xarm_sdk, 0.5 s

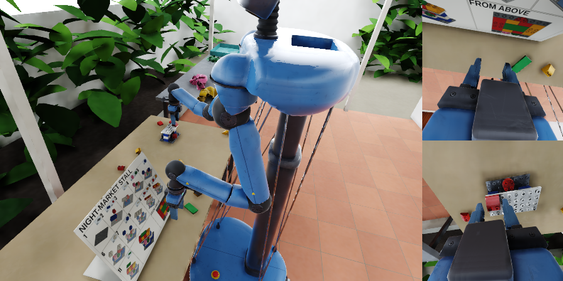R 563 -452 106, 0 0 -100, 1 100 0, 42. L 261 230 87, 0 0 -100, 0 -100 0, 50. Base. Camera -28 857 898, 21 -81 -55, -96 -28 5
right.set_servo_cartesian([563.0, -451.6, 106.3, -179.8, 0.1, 179.4])
right.set_gripper_position(384)
left.set_servo_cartesian([260.7, 229.7, 86.7, -179.8, 0.1, -0.1])
left.set_gripper_position(451)
base.move(0.0, 0.0, 0.0)

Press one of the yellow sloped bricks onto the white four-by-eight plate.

right.set_servo_cartesian([460.3, -492.2, 109.7, -180.1, 0.2, 201.5])
right.set_gripper_position(130)
left.set_servo_cartesian([260.4, 229.8, 86.6, -179.8, 0.1, -0.1])
